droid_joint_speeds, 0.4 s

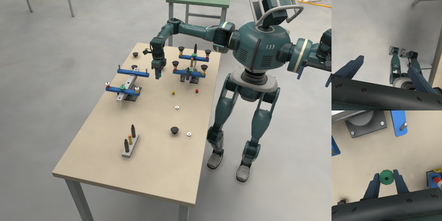R joints 114 91 -108 106 91 -96 -88, 358 -482 145, 0 0 -100, -97 -23 0, 33. L joints 3 123 30 120 -45 98 -139, 289 300 344, 0 0 -100, 0 -100 0, 110. Torso joints 404. Base. Camera 1501 198 1065, -65 -36 -67, -49 87 1

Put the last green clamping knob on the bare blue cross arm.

[0.02, 0.00, 0.23, -0.68, -0.10, -0.26, -0.70, 1.00, 0.00, 0.00, 0.00, 0.00, 0.00, 0.00, 0.00, 0.00, 0.000, 0.000, 0.000, 0.000]
